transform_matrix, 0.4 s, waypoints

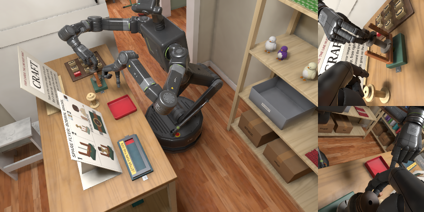R 498 -96 992, 0 1 -100, -45 89 0, 35, tips 16 22 124, 25 72 125, 7 73 125, -10 43 56, -22 42 51. L 452 96 976, 36 7 -93, -43 90 -10, 72, tips 15 12 123, 15 -106 124, 6 -44 74, -10 -40 66, -21 -39 60. Base. Camera 630 1117 1852, -27 -60 -75, -87 49 -8
right matrix: -0.895 -0.447 0.004 0.498 -0.447 0.895 0.005 -0.096 -0.006 0.003 -1.000 0.992; gripper: 0.035; thumb: 0.016 0.022 0.124; index: 0.025 0.072 0.125; middle: 0.007 0.073 0.125; ring: -0.010 0.043 0.056; little: -0.022 0.042 0.051
left matrix: -0.825 -0.434 0.362 0.452 -0.439 0.896 0.073 0.096 -0.356 -0.099 -0.929 0.976; gripper: 0.072; thumb: 0.015 0.012 0.123; index: 0.015 -0.106 0.124; middle: 0.006 -0.044 0.074; ring: -0.010 -0.040 0.066; little: -0.021 -0.039 0.060
base: 0.000 0.000 0.000

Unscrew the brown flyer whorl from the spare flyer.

right matrix: -0.932 -0.361 0.002 0.499 -0.361 0.932 0.004 -0.095 -0.003 0.004 -1.000 0.992; gripper: 0.037; thumb: 0.016 0.021 0.124; index: 0.025 0.074 0.125; middle: 0.006 0.074 0.125; little: -0.021 0.041 0.051
left matrix: -0.825 -0.434 0.362 0.452 -0.439 0.896 0.073 0.096 -0.356 -0.098 -0.929 0.976; index: 0.016 -0.106 0.124; little: -0.021 -0.039 0.059
